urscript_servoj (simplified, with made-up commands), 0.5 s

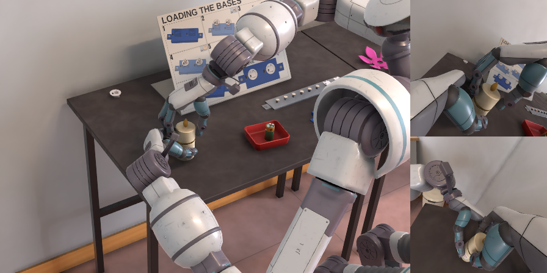R joints 127 5 -91 109 60 -66 56, 556 329 87, -1 -1 -100, 57 82 -1, 46, tips 21 24 153, 30 91 155, 6 91 155. L joints 22 37 28 122 93 -69 26, 558 332 36, -1 -87 -49, -100 0 1, 47, tips 22 -26 153, 30 -92 155, 6 -94 154. Torso joints 270. Camera -585 1274 1214, 59 -53 -61, -64 -76 4
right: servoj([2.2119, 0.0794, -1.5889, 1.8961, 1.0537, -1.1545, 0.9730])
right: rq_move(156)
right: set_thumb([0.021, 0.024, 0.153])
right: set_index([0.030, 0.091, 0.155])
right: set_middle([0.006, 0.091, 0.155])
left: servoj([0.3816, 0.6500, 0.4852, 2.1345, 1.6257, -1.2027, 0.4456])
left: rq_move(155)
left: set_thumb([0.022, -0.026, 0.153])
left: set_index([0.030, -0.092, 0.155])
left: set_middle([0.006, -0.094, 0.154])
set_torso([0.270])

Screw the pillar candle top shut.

right: servoj([2.2196, -0.1456, -1.5943, 1.8009, 0.9806, -1.8071, 1.9326])
right: rq_move(188)
right: set_thumb([0.022, 0.032, 0.152])
right: set_index([0.030, 0.084, 0.154])
right: set_middle([0.006, 0.087, 0.154])
left: servoj([0.3818, 0.6510, 0.4870, 2.1347, 1.6244, -1.2021, 0.4484])
left: rq_move(187)
left: set_thumb([0.025, -0.054, 0.146])
left: set_index([0.029, -0.075, 0.151])
left: set_middle([0.007, -0.085, 0.152])
